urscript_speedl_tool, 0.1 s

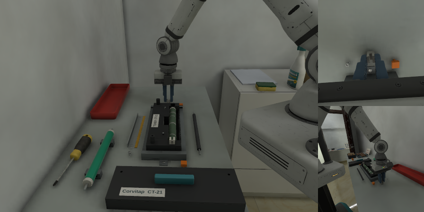R 31 391 901, 0 100 -1, 100 0 -7, 16. Base. Camera 422, -1 43 90, 100 2 0

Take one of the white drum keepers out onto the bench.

speedl(in_tool([0.000, 0.000, 0.000, 0.00, 0.00, 0.00]), a=5)
rq_move(190)
set_base([0.000, 0.000, 0.00])
